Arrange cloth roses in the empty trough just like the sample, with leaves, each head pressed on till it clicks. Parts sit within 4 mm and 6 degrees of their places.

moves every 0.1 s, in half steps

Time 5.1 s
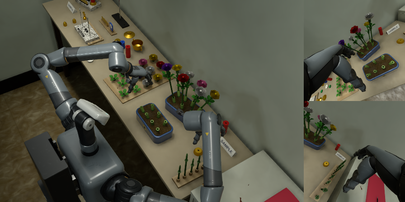C549 R561807471500600500583500556096t517487622i529606624m506607625r482607621e549802380 L488816551500600500417500444096t517513622i529394623m506393625r482393621e380780549

hold
R500498500 L500498500
R500490500e500490500 L500490500e500490500
R500480500e500480500 L500480500e500480500
R498472500e500472500 L500472500e500470500
R498466498e500464500 L500466500e500464500
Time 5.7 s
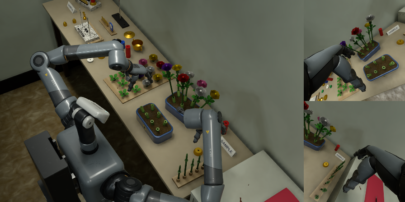C549 R561803472500600500583500556096t517487622i529606624m506607625r482607621e549798381 L488812551500600500417500444096t517513622i529394623m506393625r482393621e380776549

R500458500e500458500 L500458500e500460500
R500450500e500456504 L500450500e502462502
R500450500e500458504 L500450500e502464504
R500458500e500460500 L500458500e500462502
R500460500e500460500 L500462500e500460500
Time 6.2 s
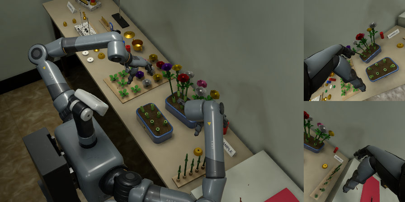C549 R561791472500600500583500556096t517487622i529606624m506607625r482607621e549786381 L488800551500600500417500444096t517513622i529394623m506393625r482393621e380766549

R500460500e500460500 L500460498e500460500
R500462500e500462500 L500460498e500460500
R500460500e500460500 L500460500e500460500
R500460500e500460498 L500462500e500460500
R500458500e500460500 L498458500e500460500
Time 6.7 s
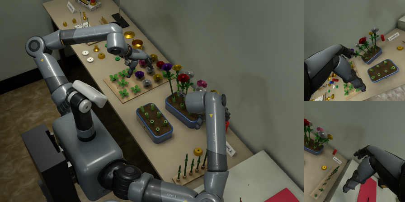C549 R561780472500600500583500556096t517487622i529606624m506607625r482607621e549776381 L488789551500600500417500444096t517513622i529394623m506393625r482393621e380755549

R500460498e500460500 L500458500e500458500
R500458498e500458500 L500458500e500458500
R500460500e500458498 L500460500e500458500
R500458500e500458500 L500458498e500458500
R500460500e500458500 L500460500e500458498
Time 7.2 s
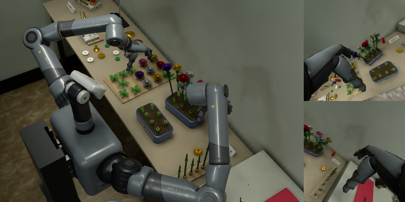C549 R561768471500600500583500556096t517487622i529606624m506607625r482607621e549764381 L488777551500600500417501444096t517513622i529394623m506393625r482393621e380743549

R500462500e500462500 L500462500e500460500
R500460500e500460500 L500460500e500460500
R500458500e500458500 L500458500e500460500
R500458500e500460500 L498460500e500460500
R500460500e500460500 L500460500e498458500
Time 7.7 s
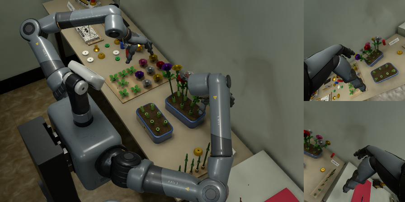C549 R561757471500600500583500556096t517487622i529606624m506607625r482607621e549753381 L488766551500600500417500444096t517513622i529394623m506393625r482393621e380733549

R500460500e500458498 L500460500e500456500
R500456500e500456500 L500456500e500456500
R500456500e500456500 L500456498e500456500
R500458500e500456500 L500456500e500456500
R500462498e500458498 L500460500e500456498
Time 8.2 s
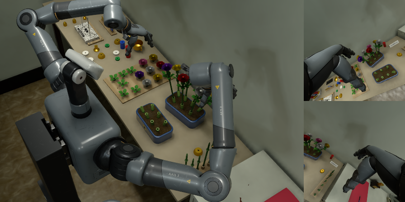C549 R561746472500600500583500556096t517487622i529606624m506607625r482607621e549742381 L488755551500600500417500444096t517513622i529394623m506393625r482393621e380721549

R498468498e500462496 L500468500e498456496
R498476500e500472496 L500478498e498466496
R500486500e500484498 L500486500e498480498
hold
hold
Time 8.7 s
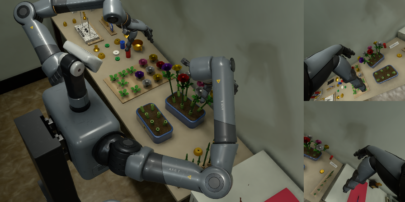C549 R561741471500600500583500556096t517487622i529606624m506607625r482607621e549735380 L488750551500600500417501444096t517513622i529394623m506393625r482393621e380713549

L500498500
hold
hold
hold
R500498500 L503500494496500498500
L514504480485502494500
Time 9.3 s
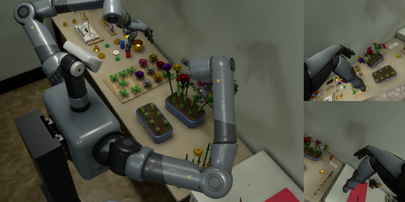C549 R561741471500600500583500556096t517487622i529606624m506607625r482607621e549735380 L489750549501600498417500444096t517513622i529394623m506393625r482393621e380713549

L526508463473502489500
L538510445460502486500
L548506428448500482500
L555498415433498479500
L560486407419494481500
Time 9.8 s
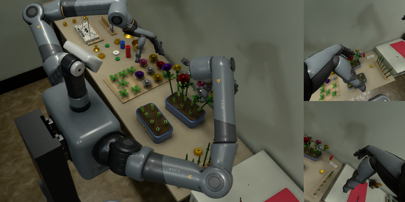C549 R561741472500600500583500556096t517487622i529606624m506607625r482607621e549735380 L499751532514590459416489447096t517513622i529394623m506393625r482393621e385720555

L564470404405490482500
L566452410394486486500e542556535
L570438426380480491500e546560531
L575430449369476503500e554572530
L578434481363474513500e559584524
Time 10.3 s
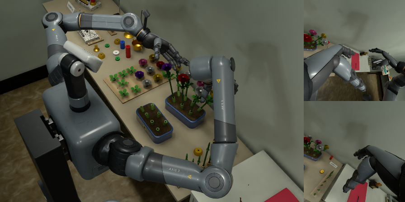C549 R561741471500600500583500556096t517487622i529606624m506607625r482607621e549735380 L520732508532501405423442473096t517513622i529394623m506393625r482393621e398736565

L588452512356470526500e558590518
L597484537350470541500e561596509
L602526551349472553500e564602499
L604568547352476565500
L599600525359484570500
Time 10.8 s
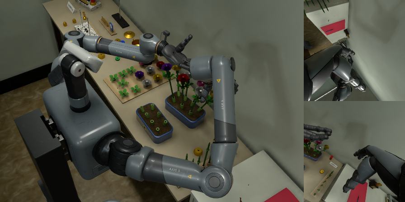C549 R561741472500600500583500556096t517487622i529606624m506607625r482607621e549736381 L548734520572434476456431557096t517513622i529394623m506393625r482393621e415762566

L590620494365492574500
L577628465372498575500
L564632442374500577500
L549632432376500580500
L533626432382500580500
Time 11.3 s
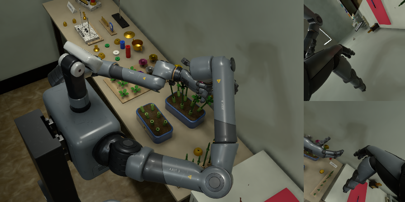C549 R561741471500600500583500556096t517487622i529606624m506607625r482607621e549736381 L567771510598505520480511597096t517513622i529394623m506393625r482393621e432786554

L517612436392498577500
L505594441403496571500
L497578442415496564500e518528464
L492564445426498559500e515520470
L488550447435498552500e511520471
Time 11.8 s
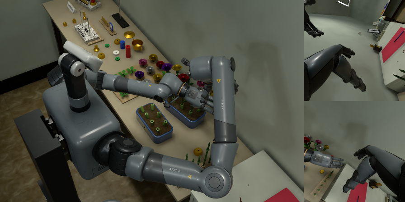C549 R561741471500600500583500556096t517487622i529606624m506607625r482607621e549735380 L567795493573568490453560565096t517513622i529394623m506393625r482393621e438797542

L488538451447498544500
L489530459456498535500
L490520467467498528500
L494512479478500519500
L497504488489500509500
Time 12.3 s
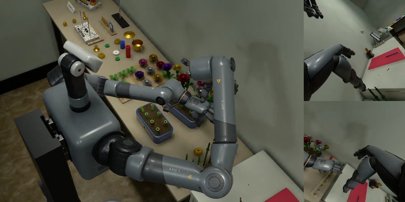C549 R561741471500600500583500556096t517487622i529606624m506607625r482607621e549735380 L564802483553578466435563543096t517513622i529394623m506393625r482393621e440801536

L498502496496500504500
hold
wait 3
Lr501511501
Lr504542495
Lr505563468
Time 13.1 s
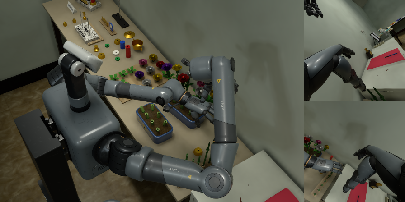C549 R561741471500600500583500556096t517487622i529606624m506607625r482607621e549735380 L563802483552578466435562543096t517513622i529394623m506393625r483409622e440801536

Lr504552450
Lr501525456
hold
Lr500501493
Lm500501500r500499495
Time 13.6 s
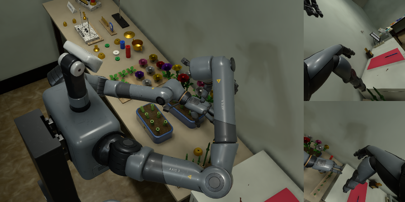C549 R561741471500600500583500556096t517487622i529606624m506607625r482607621e549735380 L563802483552578466435562543096t517513622i529394623m506393625r487461571e440801536

L493500495502500504500t500494502i499506501m500506500
L486502485505500508500t500489502i499511501m500512500
L475506475510502515500t500488502i499511501m500512500
L466508466515502523500t500488500i499512500m500512500
L461510460519502526500t500490499i499512500m500512500
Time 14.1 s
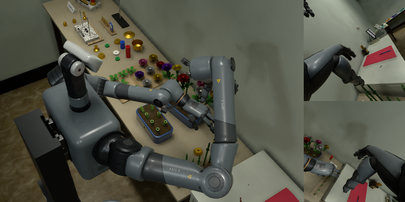C549 R561741472500600500583500556096t517487622i529606624m506607625r482607621e549735380 L558804478543586471429552548077t517500624i528407625m506407625r487459567e441801535

L461512458519502528500t500491499i499511500m500512500
L462516462519502530500t500489500i499511500m500512500
L460522466519502530500t500487500i499511500m500512500
L462528468519504528500t500488500i499512500m500512500
L467536472519504530500t500490500i499512500m500512500
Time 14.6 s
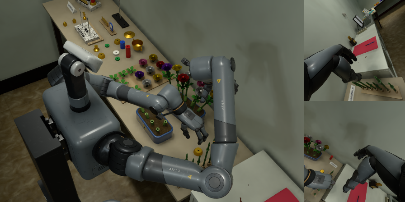C549 R561741471500600500583500556096t517487622i529606624m506607625r482607621e549735380 L547809470521597486420525555044t517485624i526424625m506424625r487459567e448799534

L476540481519502528500t500491500i499506500m500505500
L487540489517502522500t500496500m500502500
L493538495510502515500t500492498i499506498m500505498r500500499
L498534498t500499500i500502500m500502500r500501500
L500524500500500502500t500497500i500502500m500502500
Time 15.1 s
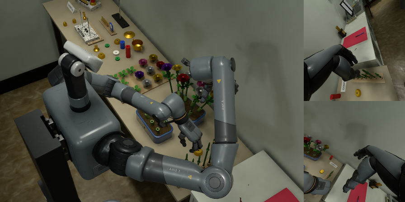C549 R561741471500600500583500556096t517487622i529606624m506607625r482607621e549735380 L542820466500600500419501559021t517473623i525436624m506435624r487460566e453797532

Lt501488497i500506498m500505498r500500498
Lt500499500i500499500m500500501r500499500
Lm500499501
L500500500t499506502r500500501
L496512498502500498500
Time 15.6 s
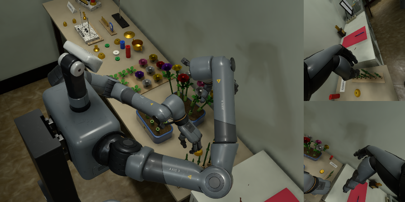C549 R561741471500600500583500556096t517487622i529606624m506607625r482607621e549735380 L542822466500600500419500559021t517471623i525434624m506435625r487459567e453797532

L491528495504500496500
L489538493503500494500
L493542495
L498544498
L500540500
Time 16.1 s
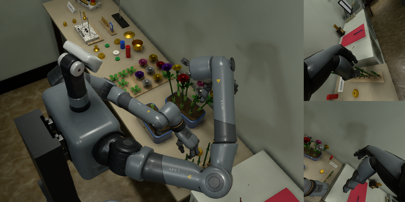C549 R561741471500600500583500556096t517487622i529606624m506607625r482607621e549735380 L541832465504600502419502559022t517473624i525434625m506434625r487460567e448801531

L500528500
hold
hold
hold
L500500500
Lt500496500i500503500m500504500
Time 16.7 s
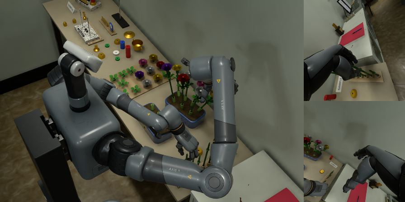C549 R561741471500600500583500556096t517487622i529606624m506607625r482607621e549735380 L541835465504600502419502559022t517473624i525434625m506434625r487460567e447801530

Lt500494500i500505500m500505500
Lm500506500
Lt500495500i500505500m500506500
Lt500496500i500505500m500506500
Lt500495500i500505500m500506500
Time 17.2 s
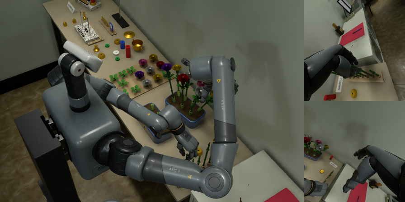C549 R561741471500600500583500556096t517487622i529606624m506607625r482607621e549735380 L541835465504600502419502559009t517466624i525440625m506442625r487460567e447801530

Lt500495500i500505500m500506500
Lt500495500i500505500
Lt500501500i500505500m500501499
Lt500496498i500501499m500503498
Lt500494498i500501499m500504498r500500497
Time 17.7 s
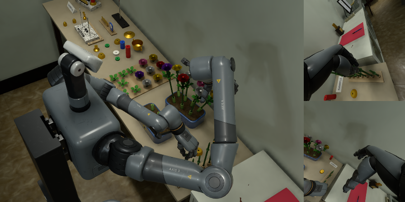C549 R561741471500600500583500556096t517487622i529606624m506607625r482607621e549735380 L541835465504600502419502559000t517463624i524447625m506446625r487460567e447801530

Li500499499
Lt500494498i500502499m500504498r500500497
Lr500500497
Lr500500497
Lr500500497
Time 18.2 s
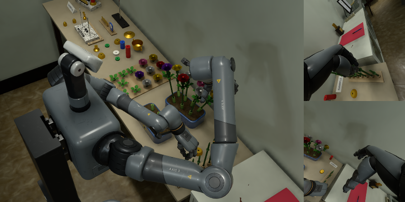C549 R561741471500600500583500556096t517487622i529606624m506607625r482607621e549735380 L541835465504600502419502559000t517461623i524446624m506447625r487460562e447802530

hold
L500496500
L500478500r500499499
L500462500
L500454502500498500500
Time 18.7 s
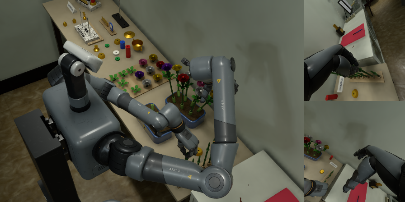C549 R561741471500600500583500556096t517487622i529606624m506607625r482607621e549735380 L541832465504600502419502559000t517461623i524446624m506447625r487459560e448801531

L497452508500492500500
L489444527498482502500
L483438548496474502500
L477440565496468504500
L474446575494466505500t500493498r500499499
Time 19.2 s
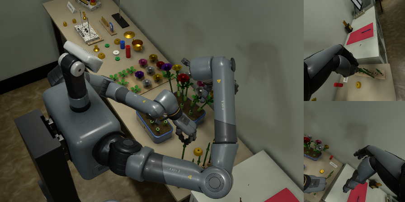C549 R561741471500600500583500556096t517487622i529606624m506607625r482607621e549735380 L538816475502600500410502543000t517461623i524446624m506447625r487459559e446799535

L475452583494464505500i500503499m500504498
L476458587496464504500t500492498m500505498r500499498
L476462589496464504500
L476466591494464505500
L478472593494466505500r500500499
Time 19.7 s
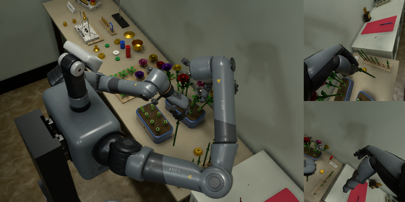C549 R561741471500600500583500556096t517487622i529606624m506607625r482607621e549735380 L531805498500600494401500510000t517460623i524446624m506447625r486457557e436799541

L478476593496466504500
L479480595496464504500t500494498i500502499m500504498
L479482597496464504500i500503499m500505498
L479484595496464504500r500500501
L477488595496464504500t500495498i500502499m500504498
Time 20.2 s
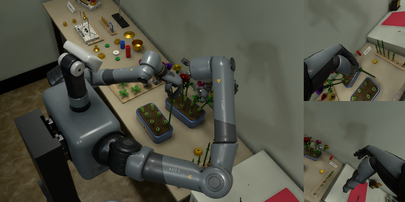C549 R561741471500600500583500556096t517487622i529606624m506607625r482607621e549735380 L526799522499599490402497480000t517460623i524446624m506447625r486457557e427797545

L477490595496466502500
L475492597496466502500t500495499i500502500r500500501
L471494596496464504500
L468496594494464505500
L464500593494464505500
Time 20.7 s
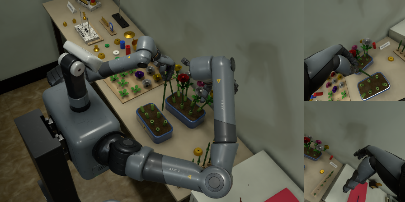C549 R561741472500600500583500556096t517487622i529606624m506607625r482607621e549735380 L519797550500599484416491447000t518461624i524446625m506447625r487457558e421796547

L458502589496466504500
L451506584496466504500
L444508579496464504500
L434516572496464504500
L428524560496466502500
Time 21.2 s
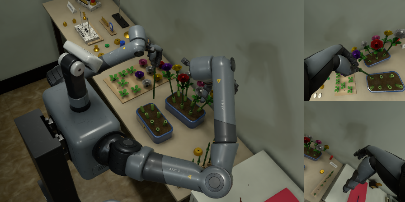C549 R561741472500600500583500556096t517487622i529606624m506607625r482607621e549735380 L505799573502598479438485423000t518461624i524446625m506447625r487457558e412796547

L430534542496468502500
L442540523496472504500t500494498m500504498
L466540506498482504500t500493498i500503499
L490534497500492502500t500495498i500502499
L502520496
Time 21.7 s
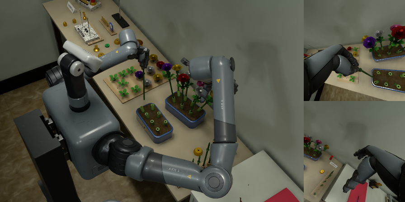C549 R560741472500600500583500556096t517487622i529606624m506607625r482607621e549735380 L493808579505597477455482412000t518460624i524446625m506447625r487457558e402799542

L502508498r500501501
hold
hold
L514502496
L530504495502498498500
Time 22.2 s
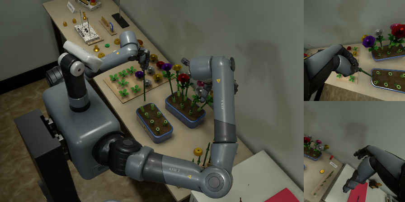C549 R561741472500600500583500556096t517487622i529606624m506607625r482607621e549735380 L493810578505597478456482412000t518461623i524446624m506447625r487458559e403800542

L538508496
L538510496502500498500
L525514493
L513516492
L506512495
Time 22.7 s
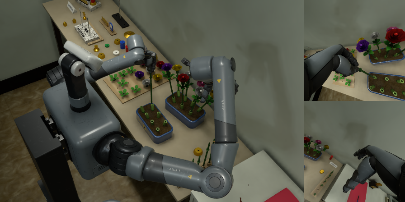C549 R561741472500600500583500556096t517487622i529606624m506607625r482607621e549735380 L502814577506597479456483412000t518461623i524446624m506448625r487458559e408800542

hold
hold
hold
L500502500
L498506500
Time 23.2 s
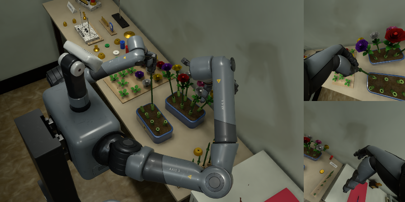C549 R561741472500600500583500556096t517487622i529606624m506607625r482607621e549735380 L502814576507597479456484412000t518461623i524446624m506448625r487458559e408801542

L498508498
L500510498
L502510498
L502510498
L502510498
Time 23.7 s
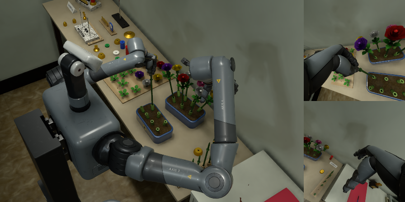C549 R561741472500600500583500556096t517487622i529606624m506607625r482607621e549735380 L502817576507597479456484412000t518461623i524446624m506448625r487458559e407801541

L500510496
L500510496
L500510498
L500510498
L500510496
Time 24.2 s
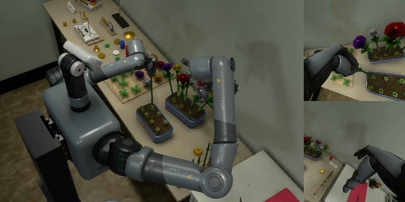C549 R561741472500600500583500556096t517487622i529606624m506607625r482607621e549735380 L502820575506597479456484412000t518461623i524446624m506447625r487458559e406802540

L502510496
L502508498
L500508498
L500508498
L500506498
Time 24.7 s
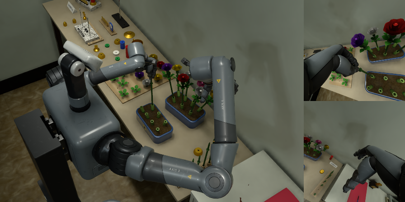C549 R561741472500600500583500556096t517487622i529606624m506607625r482607621e549735380 L502822575507597479456484412000t518461623i524446624m506447625r487458559e406803539

L500506498
L500506498
L500506498
hold
L500500500t500494498
